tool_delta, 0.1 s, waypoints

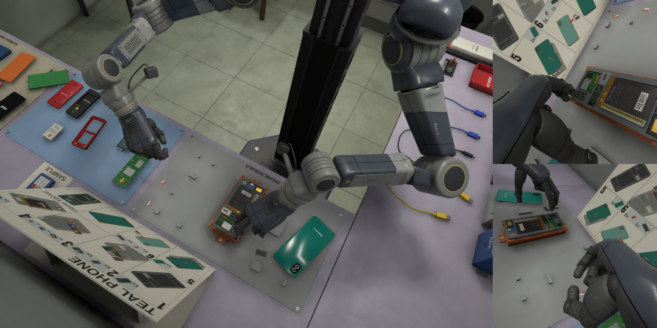R -176 763 466, 40 91 10, 25 0 -97, 4, tips 17 33 106, 18 61 108, 6 43 74, -10 41 66, -21 39 59. L 68 816 288, -3 100 -1, 91 3 42, 90, tips 15 5 124, 24 -99 125, 6 -99 125, -10 -40 66, -21 -39 60. Base. Camera 880, 4 87 49, 100 -5 0

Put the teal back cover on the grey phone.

R499500500500500500501t500500500i500500501m500500500r500500500l500500500 L459540499498502561500t500500500i500500500m500500500r500500500l501500500 B500500500
